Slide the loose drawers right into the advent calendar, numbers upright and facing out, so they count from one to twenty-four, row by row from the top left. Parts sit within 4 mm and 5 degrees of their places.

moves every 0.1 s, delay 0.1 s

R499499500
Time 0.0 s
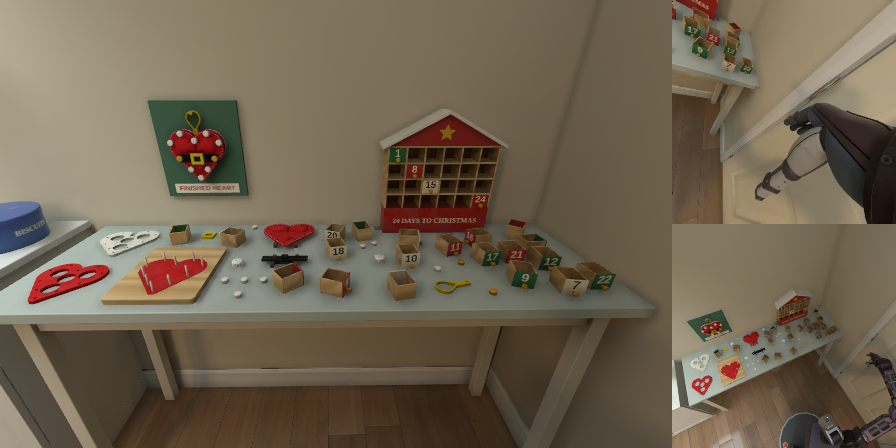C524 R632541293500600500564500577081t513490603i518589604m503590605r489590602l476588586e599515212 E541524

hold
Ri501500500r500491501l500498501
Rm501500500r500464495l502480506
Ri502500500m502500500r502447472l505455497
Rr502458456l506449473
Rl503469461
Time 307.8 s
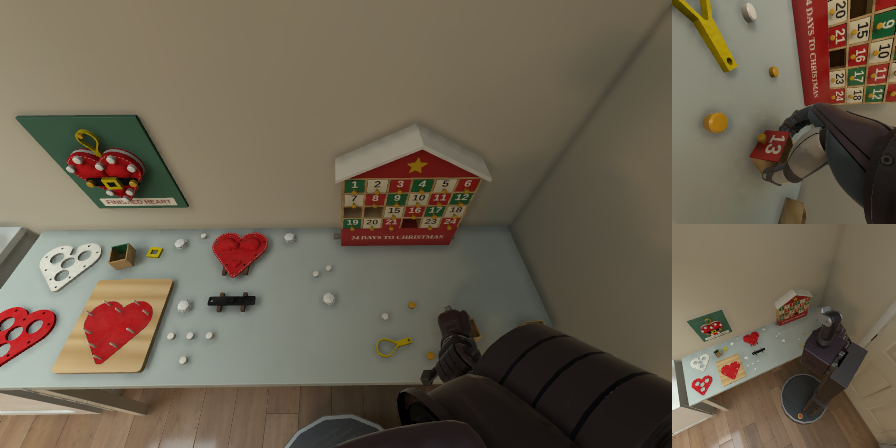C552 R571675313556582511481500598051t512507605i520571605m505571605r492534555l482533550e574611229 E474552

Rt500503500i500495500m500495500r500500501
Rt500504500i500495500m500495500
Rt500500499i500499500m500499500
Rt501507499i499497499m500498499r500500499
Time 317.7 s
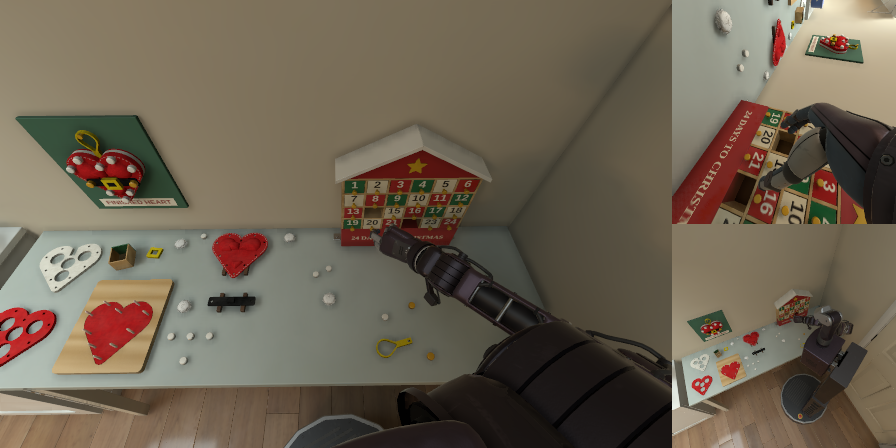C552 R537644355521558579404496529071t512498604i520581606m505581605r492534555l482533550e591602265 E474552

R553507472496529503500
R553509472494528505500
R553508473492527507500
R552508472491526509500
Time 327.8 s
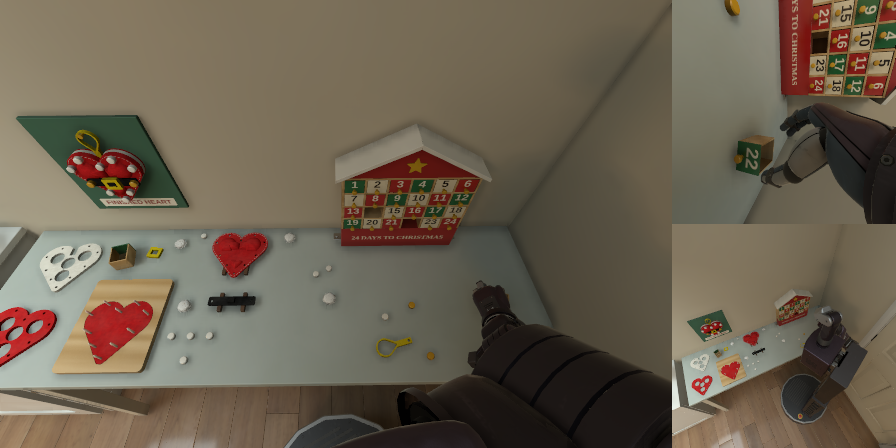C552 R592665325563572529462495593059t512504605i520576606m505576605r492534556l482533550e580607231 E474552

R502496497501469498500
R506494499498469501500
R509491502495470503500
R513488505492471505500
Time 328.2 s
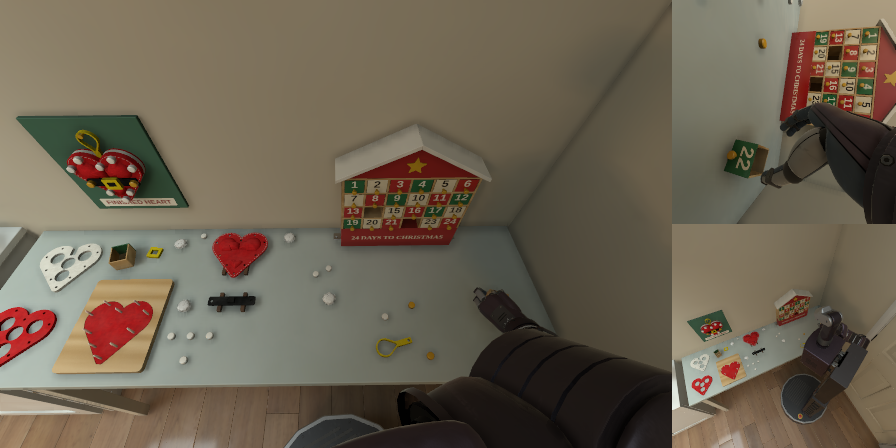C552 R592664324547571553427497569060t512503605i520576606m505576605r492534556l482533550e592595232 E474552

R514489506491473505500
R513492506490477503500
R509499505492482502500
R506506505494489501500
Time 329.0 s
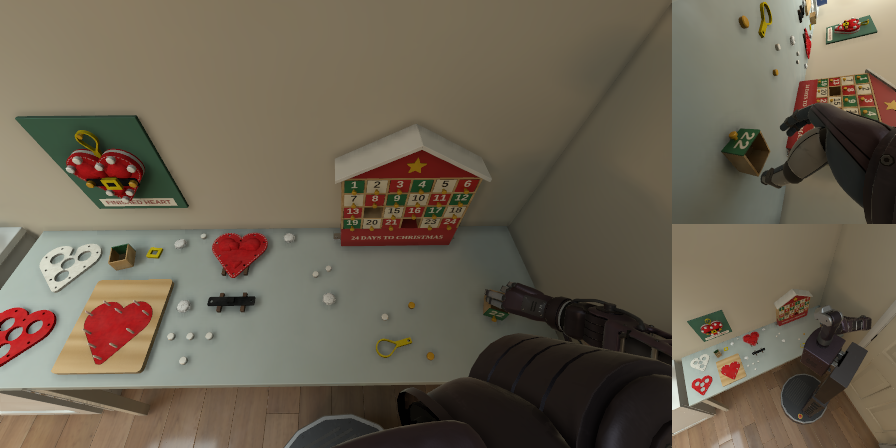C552 R599664327518582555405499532060t512503605i520576606m505576605r492534556l482533550e607577254 E474552

hold
hold
hold
R499509500
R500519500
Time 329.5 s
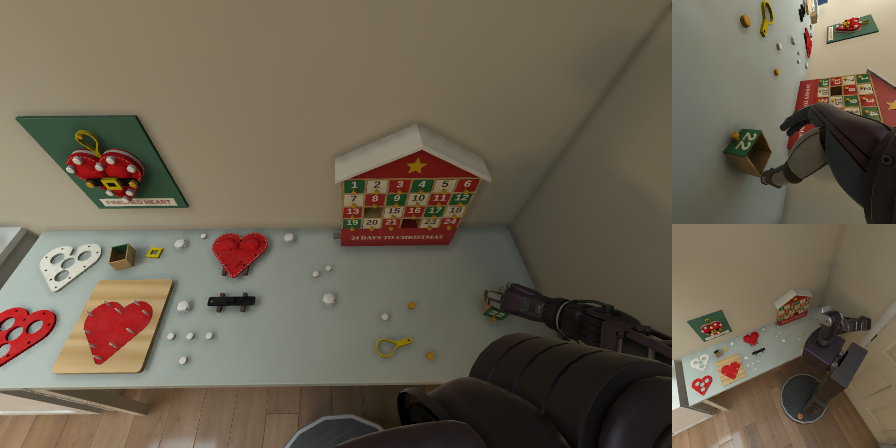C552 R599664327518582555405499532060t512503605i520576606m505576605r492534556l482533550e606578254 E474552

R499523500
R498521500499500499500t500503500i500496500m500496500
R498516499i500499500m500498500l500500499
R499511500i500497500m500497500
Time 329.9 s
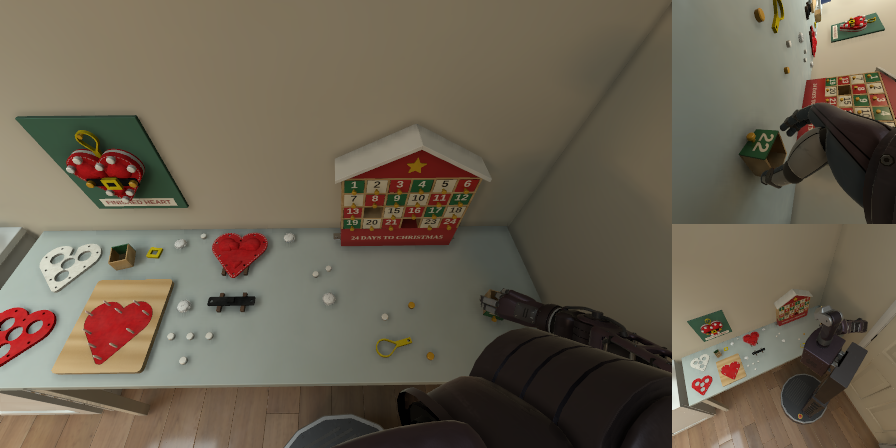C552 R599672327518582555405500532058t512504605i519575606m505575605r492534556l482533550e603585256 E474552

R499505500t500504500m500497500r500500499
Rt501511499i500494500m500494499r500500498l500500498
Rt500502500i500499500m500498500r499500500l500500501
Rt500507500i500495500m500495500r500500499l500500499
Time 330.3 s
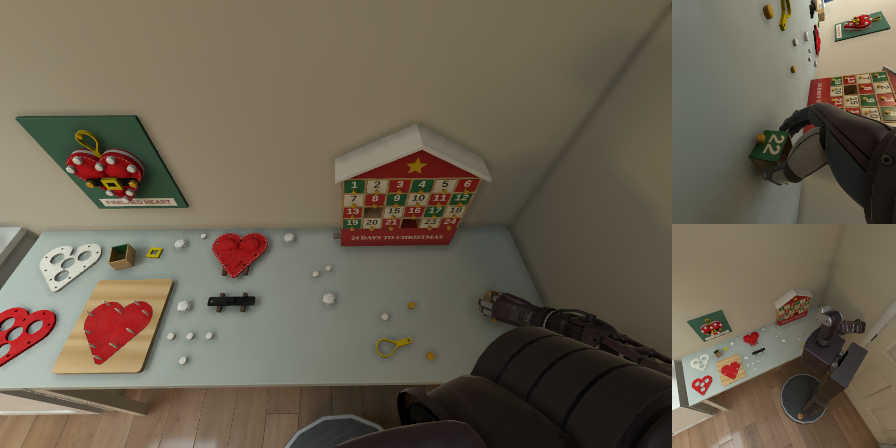C552 R599675327519582554405500532048t513510605i519571606m505570605r492534555l482533549e602588257 E474552

Rt500499500i500496500m500500501r500500501l500500501
Rt500499500
Rt500504499i500499499m500498499
Rt501513498i500497499m500494498r500501498l501500499
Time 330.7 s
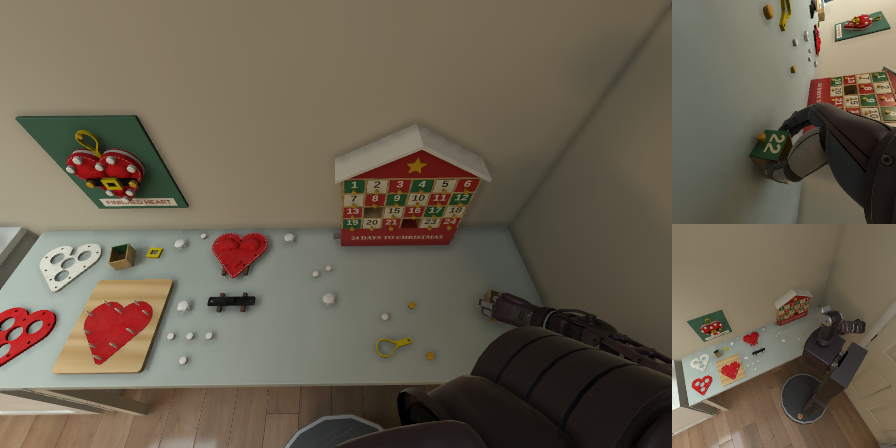C552 R599675327519582554405500532045t513511605i520568606m505569606r492533555l482533550e602588257 E474552

Rt501519497i500493499m500491498r500500497l501500498
Ri500492500
Rt501518496i499490499m500490498r500500498l500500498
Rt501518497r500500498l500500498
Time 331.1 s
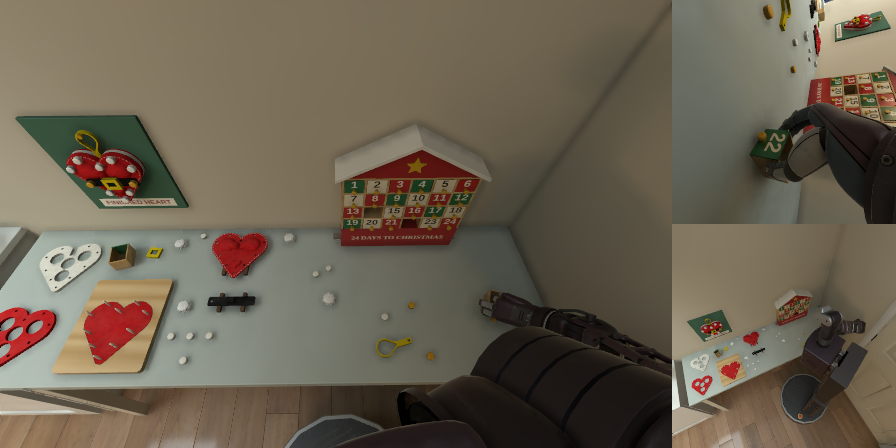C552 R599675327519582554405500532041t513514604i520568605m506568605r492534553l482533548e602588257 E474552

Rr500500498
Rr500500498l501501498
R499498500
R498488501r500500498l500500498
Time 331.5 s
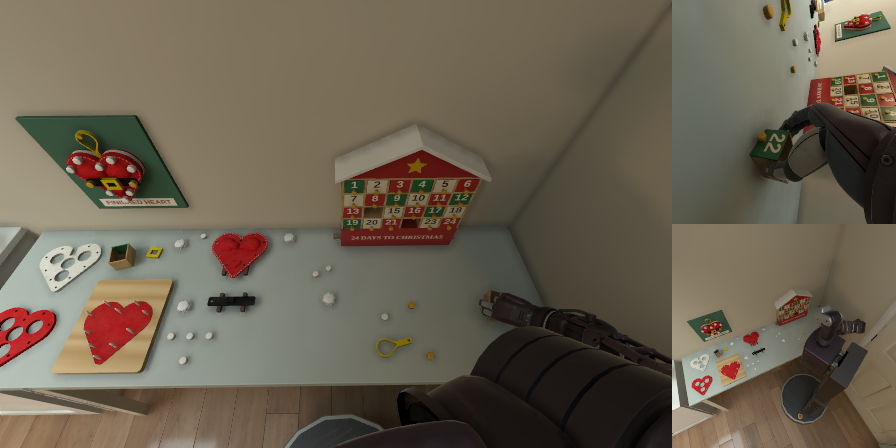C552 R599675327519582554405500532041t513514605i520567605m506567605r492534550l483534545e602588257 E474552

R495477503
R485469510500497500500
R474468519500493500500r500501499l500501499
R461474528500490500500
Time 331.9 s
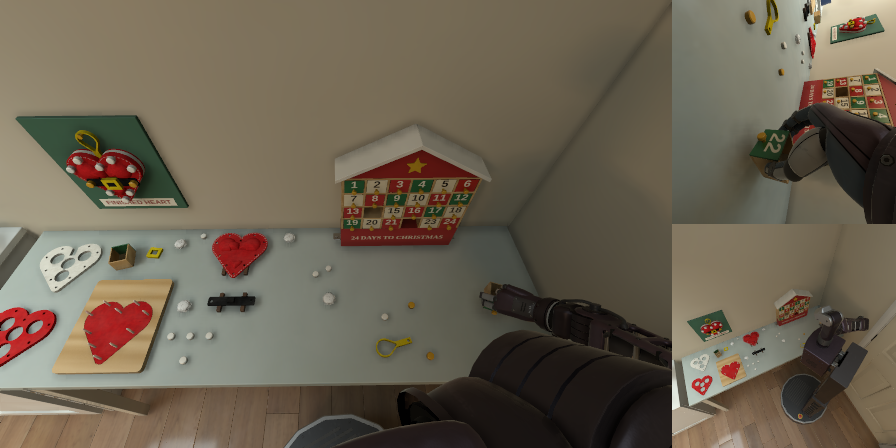C552 R595666330517582555405500530041t513514605i520567605m506567605r492534549l482533544e605581256 E474552

R453483534500488500500
R448488535500488500500
R446488533500488501500r499501499l500501499
R445488530500489501500
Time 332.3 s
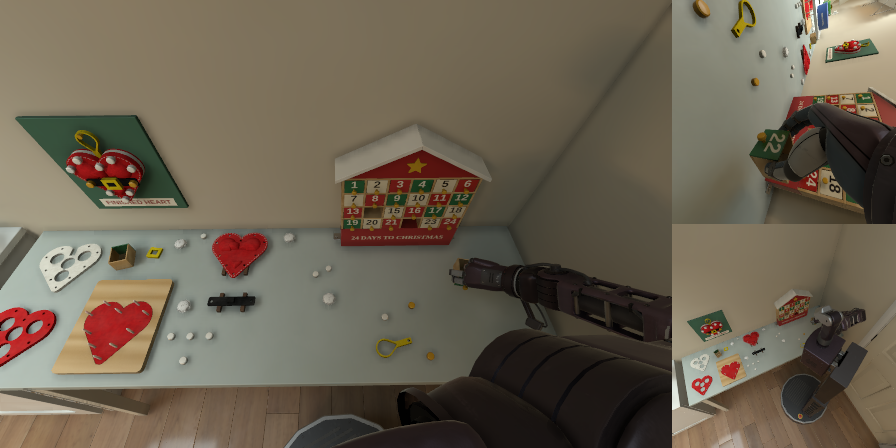C552 R577659342509582557401501514041t513514605i520567605m506567605r492534548l482535543e606574270 E474552

R447489528500490500500
R455490525500492500500
R464492523500494500500
R474494522500495501500
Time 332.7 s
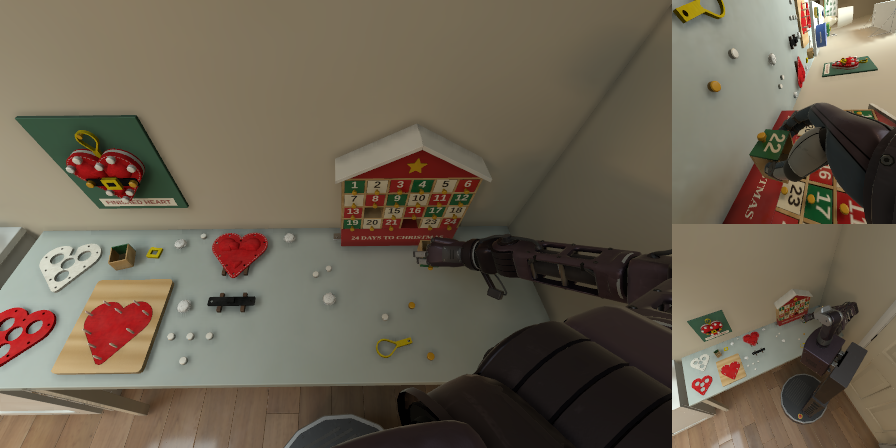C552 R557655353501582557400500502041t513514605i520567605m506567605r491535547l482535543e602572286 E474552

R482496522
R489497520500498500500
R493498517
R496499512
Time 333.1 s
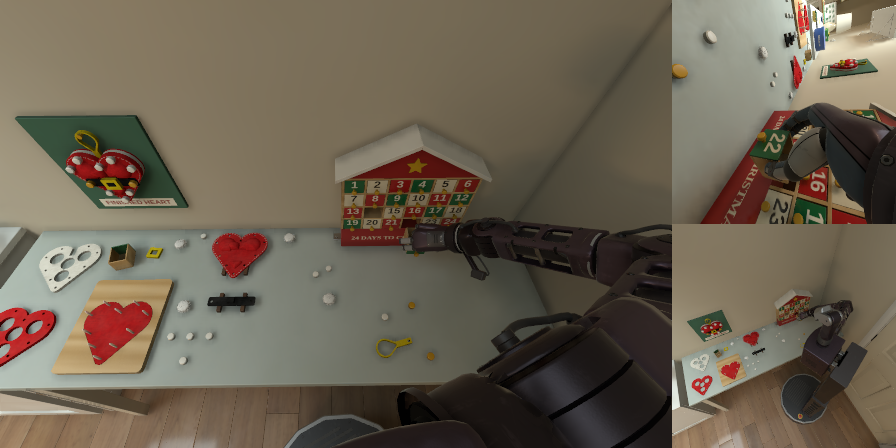C552 R551654362499582557400500498041t513514605i520567605m506567605r491535547l482535543e598573294 E474552

R497499507
R499499503
hold
hold
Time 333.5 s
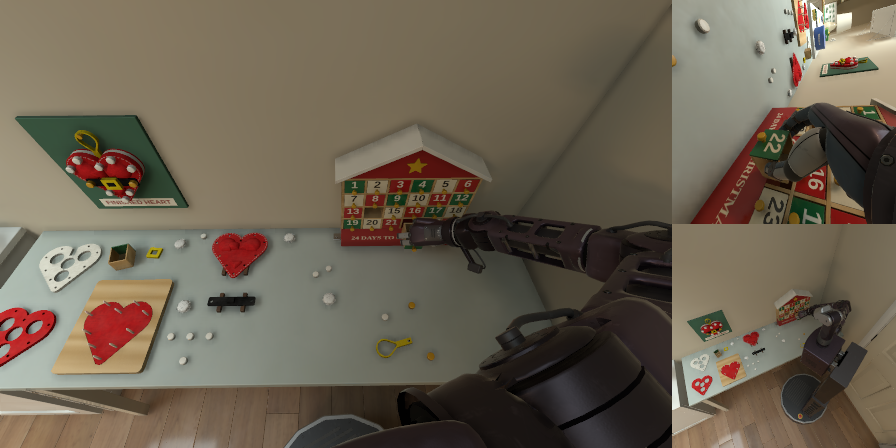C552 R550654364499582557400500498041t513514605i520567605m506567605r491535547l482535543e596575296 E474552

hold
R499500501
R499499503501499500500
R500499505501499499500
R500499505
R499499505
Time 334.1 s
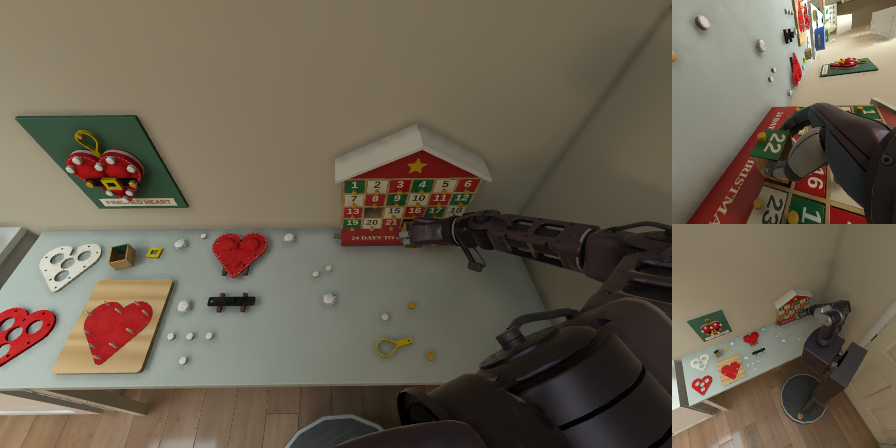C552 R550654366499581558400500497041t513514605i520567605m506567605r491535547l482535543e596575296 E474552

R498500505
R499499506
R499499505
R499499505
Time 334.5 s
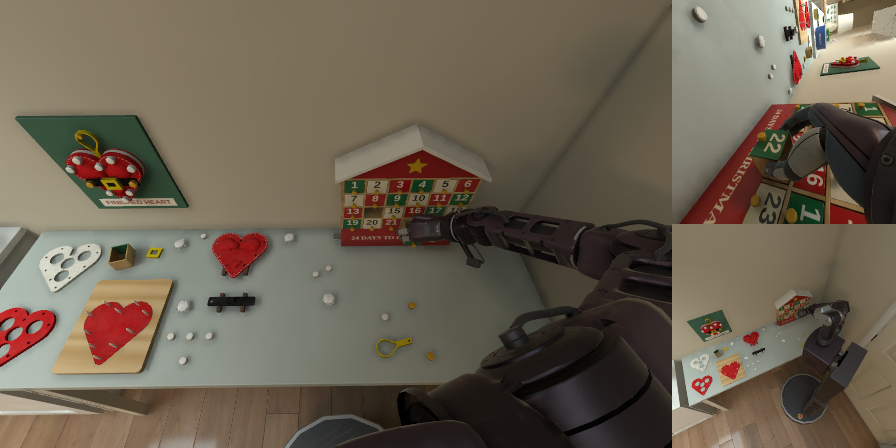C552 R550654368499581558400501497041t513514605i520567605m506567605r491535547l482535543e594576297 E474552

R499499505
R499499505
R499500506
R499500506
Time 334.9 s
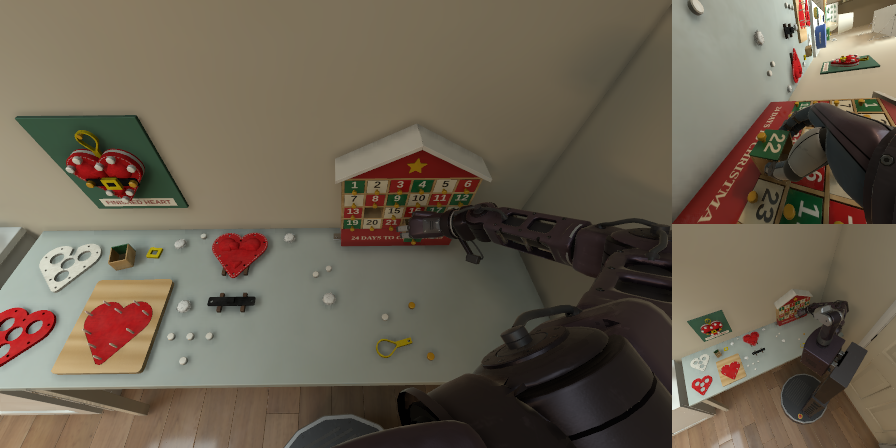C552 R550654370499581558400501497041t513514605i520567605m506567605r491535547l482535543e593577298 E474552

R499500505e497507499
R499499505e497506500
R499499505
R499499505
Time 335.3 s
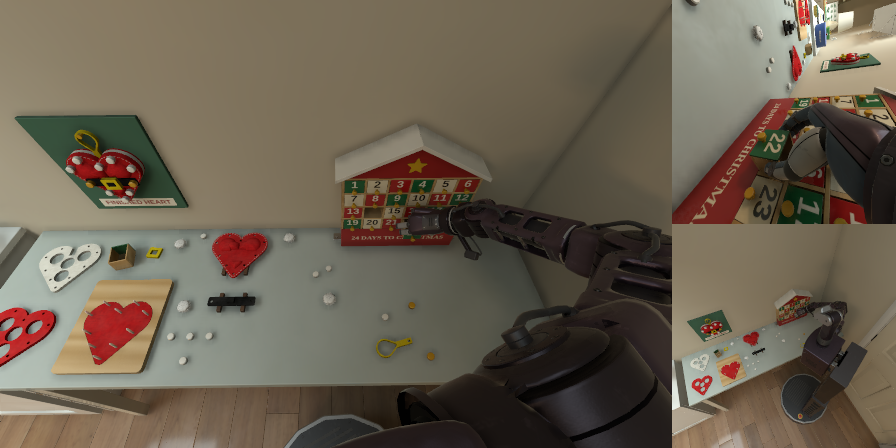C552 R550654373499582558400501497041t513514605i520567605m506567605r491535547l482535543e592579299 E474552

R499499505
R499499505
hold
hold
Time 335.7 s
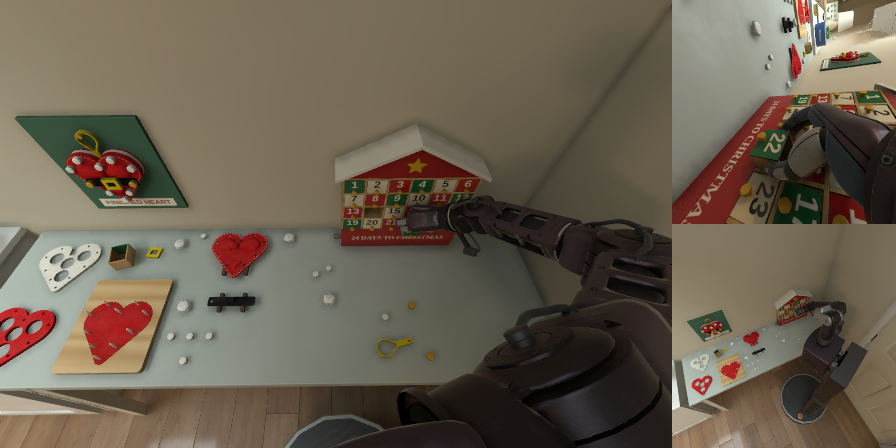C552 R550654375499581558400501497041t513514605i520567605m506567605r491535547l482535543e591580300 E474552

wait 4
R499499499
hold
hold
Rt501513498i500494500m499493499r500501500
R498499498t500504500i500498500m500498500r500501500
Rt500499500i500501500m500501500r500499500
Rt500497500i500503500m500503500r500499500
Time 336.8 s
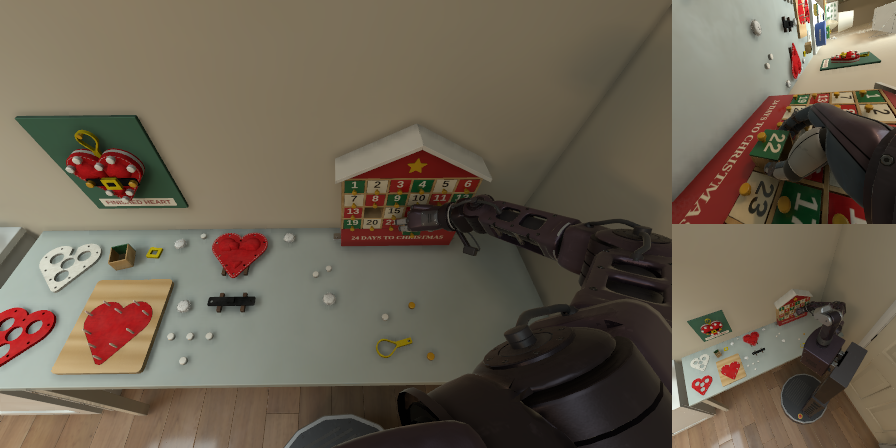C552 R550654375499581558400501497042t513513605i520568605m505567605r491536547l482535542e591580300 E474552

R500500497t500494500i500505500m500505500
R500500493t500490500i500509500m500509500r500500502l500499501
R500499488501500500500t500493500i500505500m500505500r500499505l500498504
R499499483504500500500r500499504l501497504
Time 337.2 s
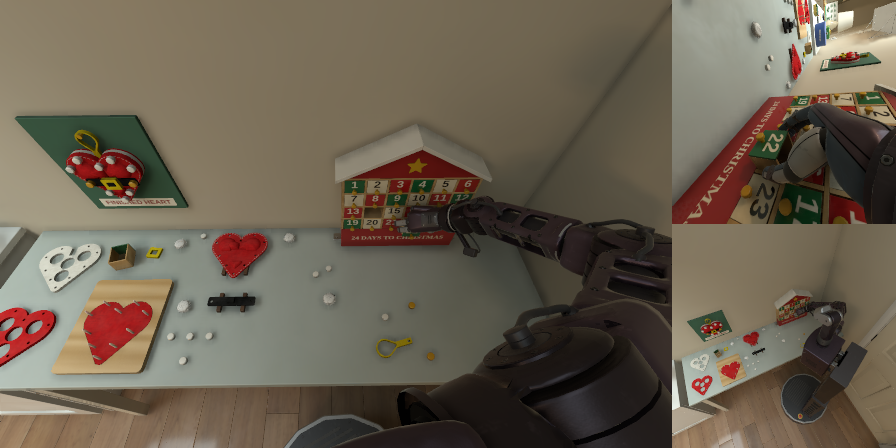C552 R550654374499582558400501497054t513506605i520574605m506573605r491535548l482535543e591579299 E474552

R499500481507500500500l501499505
R501501482510500501500r500500502
R506501488511500501500
R512502494512501500500r500500502l500500502
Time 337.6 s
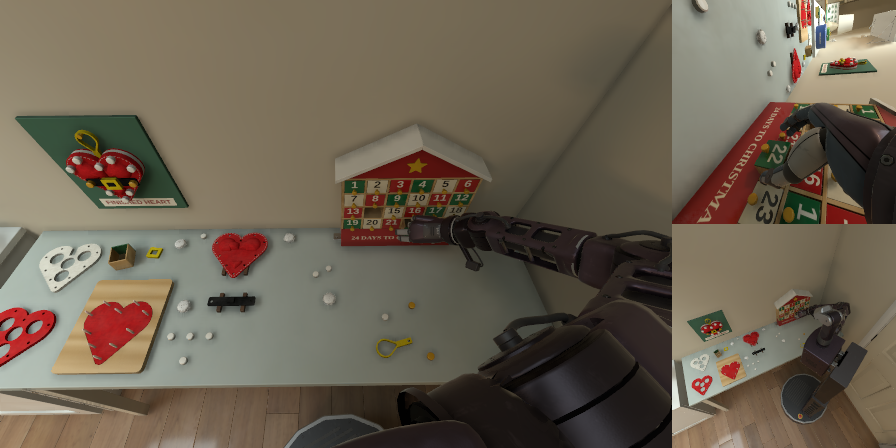C552 R550654367498576565400500497060t513503605i520576605m505576605r492534552l482533548e596579294 E474552

R515502499511501500500r500500502
R515502501510501500500
R509501506507500500500r500500502
R503500511504500500500r500500501
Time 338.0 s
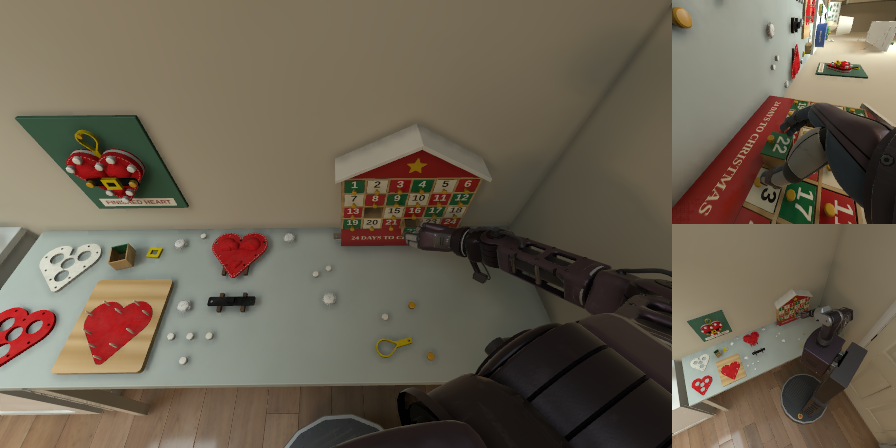C552 R556654367499566575400500498060t513503605i520576605m505576605r492534554l482533550e597586284 E474552

R500500515
R499500515
R499499514
R498499512
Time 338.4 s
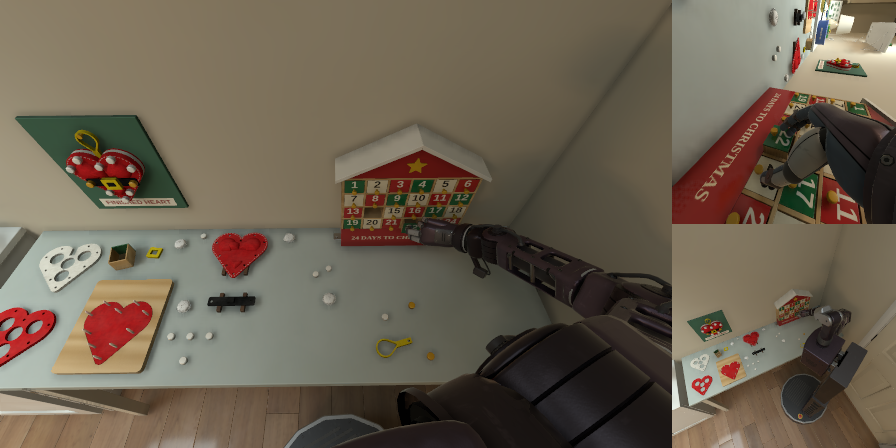C552 R557654372498563578400500498060t513503605i520576605m505576605r492534555l482533550e594589286 E474552

R499500508
R499500505
hold
hold
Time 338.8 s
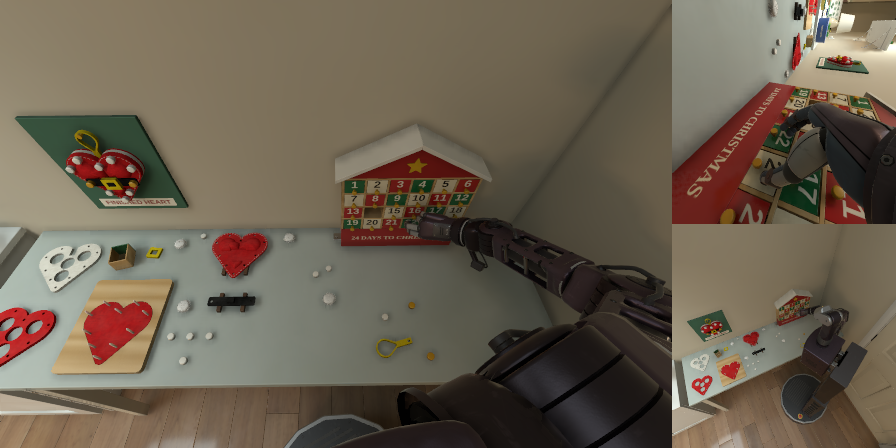C552 R557654375498563578400500498060t513503605i520576605m506575605r492534555l482533550e592589289 E474552

hold
Rm499501500
R499499499t500495500i500505500m499507500
R498499490m499508500
R496500480499501500500m499508500
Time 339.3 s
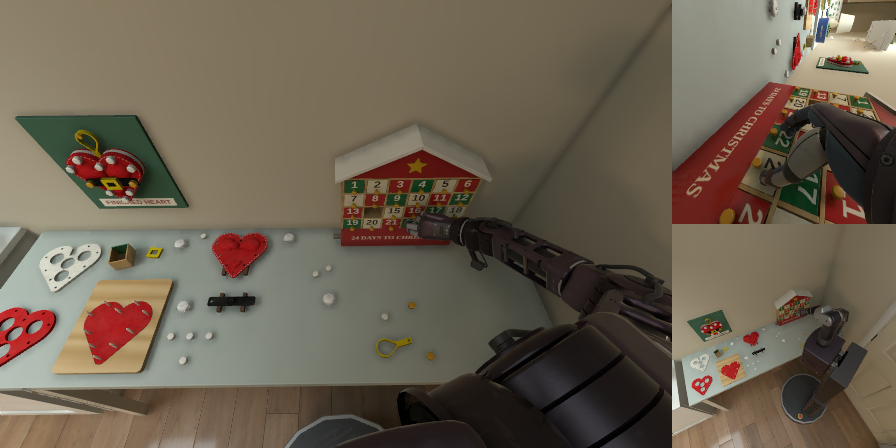C552 R557654376498563578400500498063t513502605i520577605m506576605r492534555l482533550e592589289 E474552

R487501472495504502500m500502500
R475501472491508505500m500499500
R461502479488512507500
R451501487487513508500m500498500
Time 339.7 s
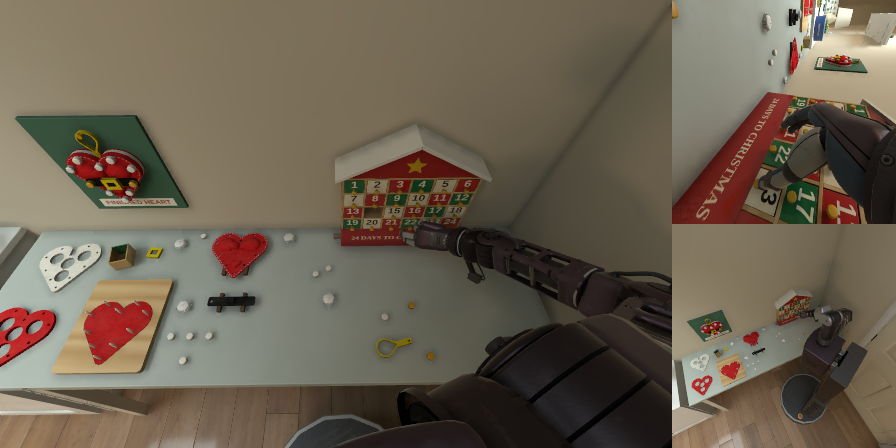C552 R552655366501568574400497504071t513498605i520580605m505582605r492534555l482533550e596586285 E474552

R447500493488512509500
R446499493490511508500
R450499493491510507500
R457498493493508506500
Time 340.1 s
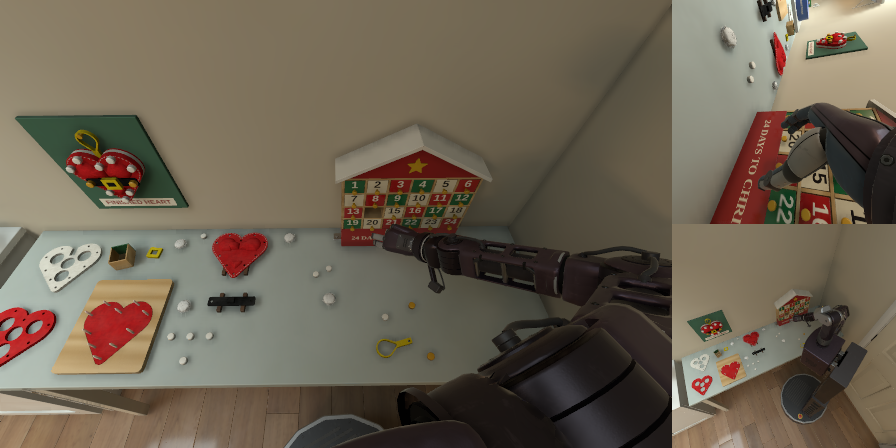C552 R533656362504579561403488522070t513498605i520581605m505581605r492534555l482533550e593583294 E474552

R470499495494506506500
R481499497496505505500
R491500498
R497499499499501501500
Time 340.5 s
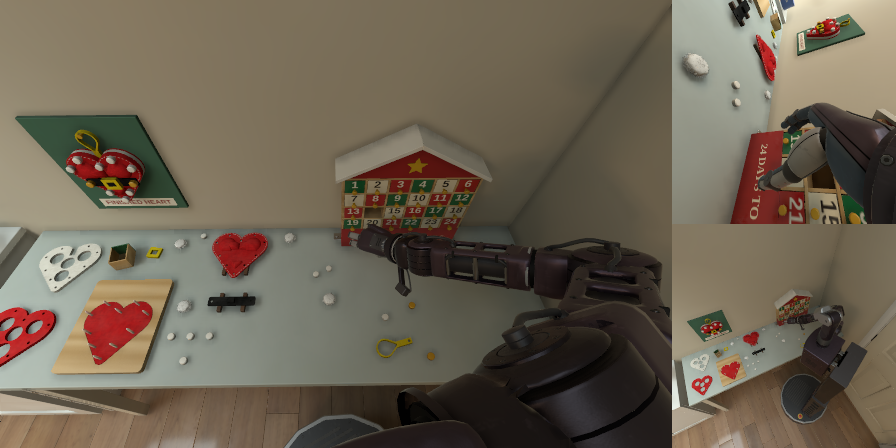C552 R520655359503584554407483533070t513498605i520581605m505581605r492534555l482533550e588587299 E474552

hold
hold
R499500500
B502502500
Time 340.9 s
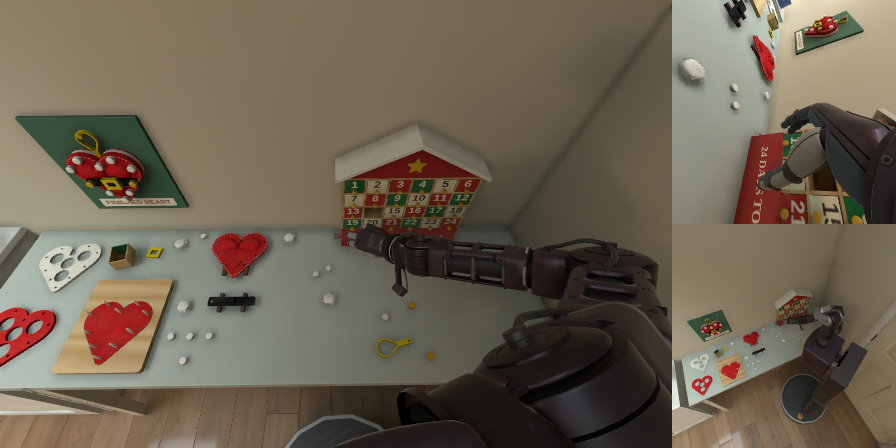C552 R519655359503585553408482534070t513498605i520581605m505581605r492534555l482533550e588587299 E474552

B506508500
B513517500
B521526500
B528534500
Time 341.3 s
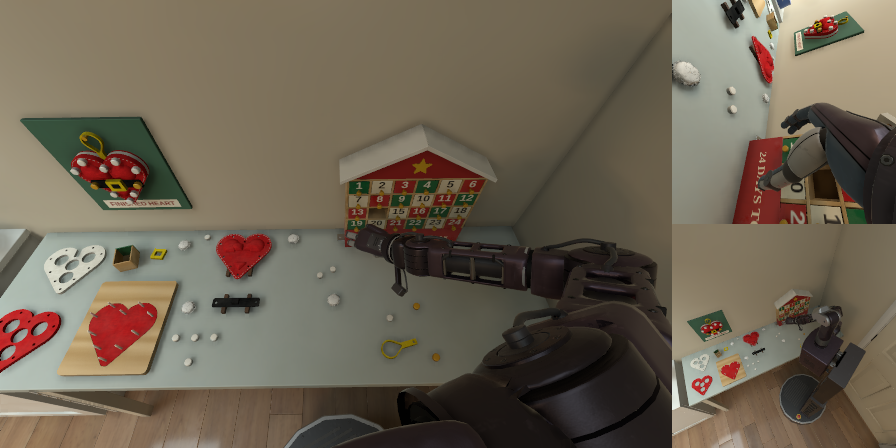C552 R518655359503585553408482534070t513498605i520581605m505581605r492534555l482533550e587587299 E474552

B534541500
B538547500
B541551500
B543553500
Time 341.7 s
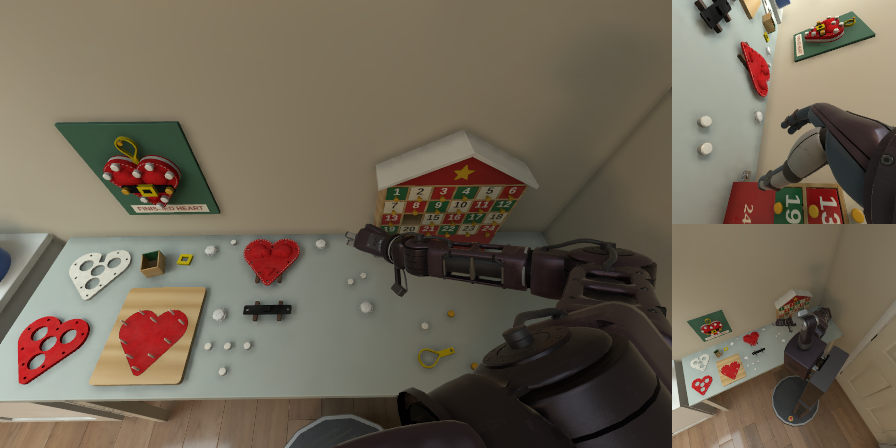C552 R518655359503585553408482534070t513498605i520581605m505581605r492534555l482533550e590587298 E474552

B544554500
B544554500
B542551500
B539548500
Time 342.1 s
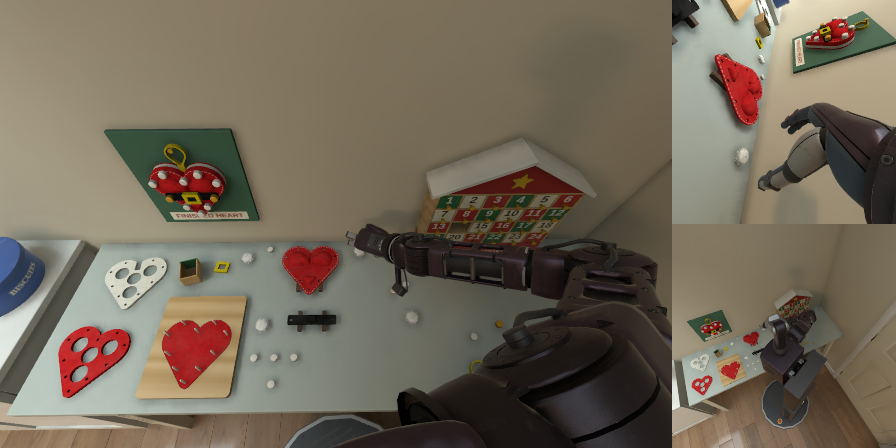C552 R519655359503585553408482534070t513498605i520581605m505581605r492534555l482533550e591587298 E474552

B535543500
B529536500
B523528500
B516520500
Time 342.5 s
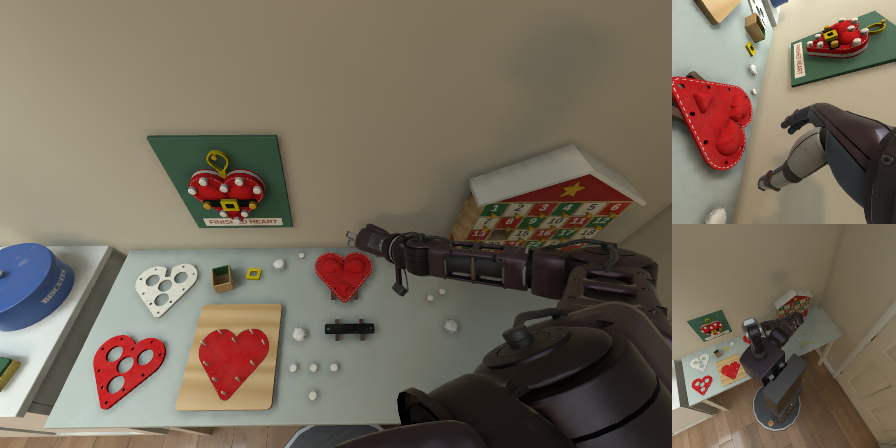C552 R520655359503585553408482534070t513498605i520581605m505581605r492534555l482533550e591587298 E474552

B509511500
hold
hold
hold
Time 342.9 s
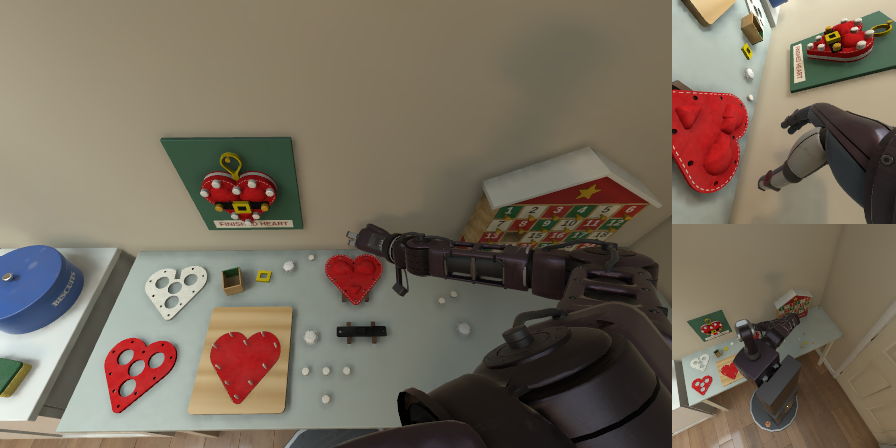C552 R520655359503585553408482534070t513498605i520581605m505581605r492534555l482533550e588587299 E474552

hold
hold
hold
hold
